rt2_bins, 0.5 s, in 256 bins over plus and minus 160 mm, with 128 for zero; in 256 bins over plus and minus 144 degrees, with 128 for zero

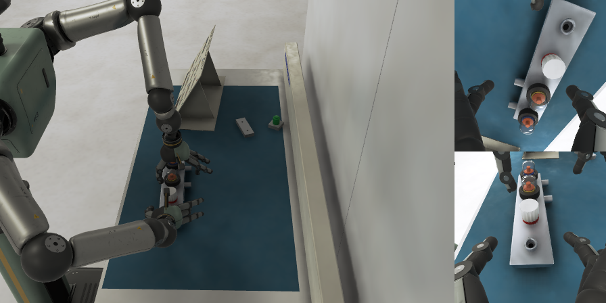R 466 -61 987, -7 85 -52, 100 8 0, 96, tips 0 -58 145, 23 102 129, 0 56 146, -23 100 132. L 490 53 1023, 5 3 -100, -96 -28 -6, 105, tips 0 63 145, 23 -100 132, 0 -60 147, -23 -103 129. Base. Camera 687 -1052 2095, -3 75 -66, 100 2 -1

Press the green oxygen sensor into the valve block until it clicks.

0 147 71 180 121 128 118 62 128 128 128 128 128 128 128 128 128 128 128 128 199 185 134 128 119 146 107 128 121 127 128 128 128 128 142 128 128 128 128 128 128 128
